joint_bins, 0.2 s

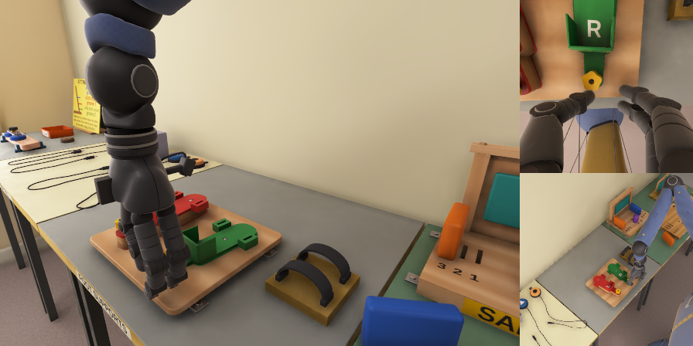R joints 107 52 -124 140 -69 -10 -71, 475 -270 837, 0 0 -100, -43 -90 0, 39, tips 0 -31 177, 15 31 178, -15 31 178. Torso joints 667. Camera 204 -547 1112, 88 34 -34, 36 -93 0

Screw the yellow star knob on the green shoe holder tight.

127 123 130 120 129 132 126 66 128 127 128 128 128 128 128 128 128 128
